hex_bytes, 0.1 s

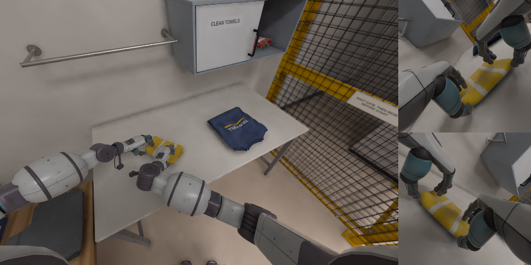R -175 709 438, 15 93 35, 15 -37 92, 47, tips 21 24 153, 30 92 154, 6 92 154. L -317 708 508, 17 93 34, -62 36 -69, 47, tips 22 -24 153, 30 -91 155, 6 -92 155. Base. Head 0 48. Camera 758, 0 74 67, 100 0 0

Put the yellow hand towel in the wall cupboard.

8037FB7F68008008009BA8008008008008008008008008008038117F28008008009BC800800800800800800800800800800800800800800
